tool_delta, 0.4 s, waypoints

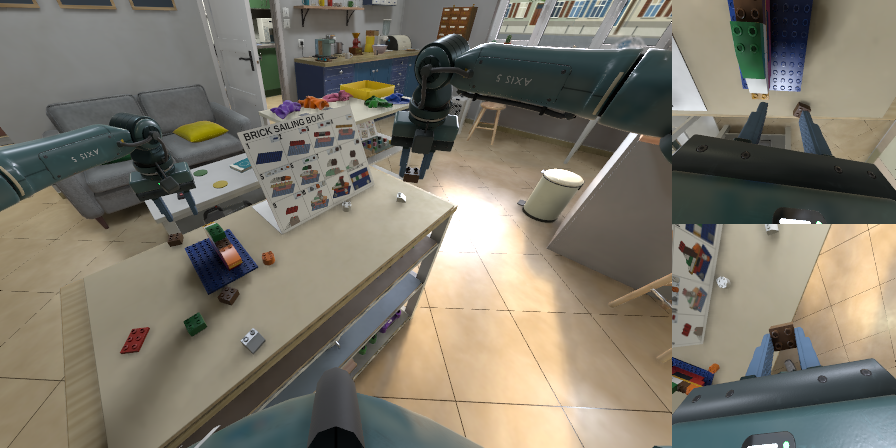R 167 253 480, 4 98 21, 97 1 -24, 30. L -387 369 481, -5 99 9, -87 0 -50, 45. Base. Head 0 40. Camera 505, 0 64 76, 100 0 0

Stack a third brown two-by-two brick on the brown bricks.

R500500500500500500470 L455554575504487521500 B500500500 E500500
